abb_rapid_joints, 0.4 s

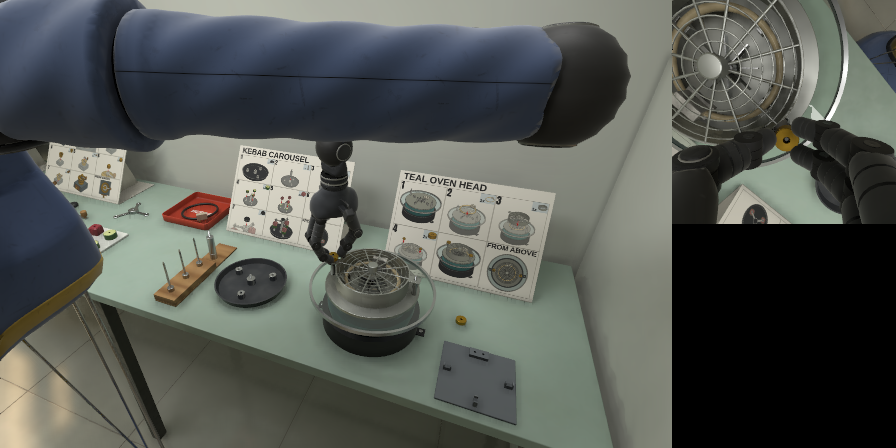R joints 90 70 -106 127 -78 -10 13, 535 -421 186, 0 0 -100, -68 73 0, 14, tips 0 -19 177, 15 17 178, -15 18 178. Torso joints 911. Base. Camera -155 -699 725, 79 31 -53, 37 -93 0
MoveAbsJ [89.9,70.4,-105.7,127.0,-77.6,-9.7,12.8], vmax, fine, tool0;
g_MoveTo 13.9;
Set_thumb [0.0,-19.2,176.7];
Set_index [15.2,16.5,177.7];
Set_middle [-15.2,17.7,177.7];
Set_torso [911.4];
Set_base [0.0,0.0,0.0];

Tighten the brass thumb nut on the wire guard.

MoveAbsJ [89.8,70.5,-105.6,127.0,-77.5,-9.6,55.4], vmax, fine, tool0;
g_MoveTo 0.6;
Set_thumb [0.0,-8.8,172.8];
Set_index [15.2,10.2,175.5];
Set_middle [-15.2,10.5,175.0];
